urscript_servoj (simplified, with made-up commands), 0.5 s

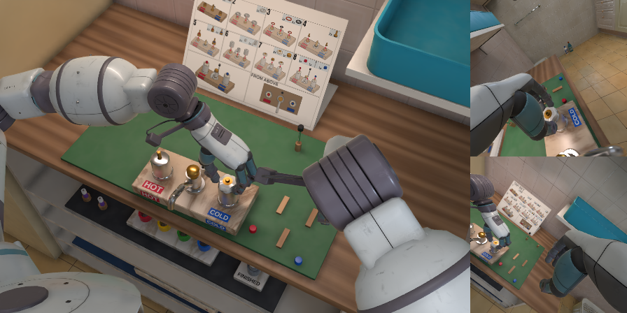R joints 147 45 -73 119 91 -85 49, 618 -53 367, 1 0 -100, 88 47 0, 42, tips 21 27 153, 30 89 155, 5 90 155. L joints 110 69 -64 123 98 -65 -10, 619 212 121, 1 -1 -100, -47 88 -1, 34, tips 21 -29 153, 34 -83 155, 8 -84 154. Torso joints 279. Base. Camera 237 -276 1043, 38 46 -80, 76 -65 -1
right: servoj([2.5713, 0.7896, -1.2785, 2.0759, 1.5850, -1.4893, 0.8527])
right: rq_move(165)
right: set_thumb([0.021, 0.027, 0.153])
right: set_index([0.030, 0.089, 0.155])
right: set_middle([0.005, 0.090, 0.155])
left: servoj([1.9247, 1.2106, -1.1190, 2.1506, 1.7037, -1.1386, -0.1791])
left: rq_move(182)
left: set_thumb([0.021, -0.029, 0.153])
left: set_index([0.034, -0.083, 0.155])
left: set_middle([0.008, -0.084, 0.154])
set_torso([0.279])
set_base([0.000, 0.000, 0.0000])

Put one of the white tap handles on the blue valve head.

right: set_thumb([0.022, 0.027, 0.153])
left: servoj([1.9282, 1.2079, -1.1126, 2.1470, 1.7118, -1.1501, -0.1791])
left: rq_move(176)
left: set_thumb([0.021, -0.028, 0.153])
left: set_index([0.034, -0.084, 0.155])
left: set_middle([0.008, -0.085, 0.154])
set_base([0.000, 0.000, -0.0003])
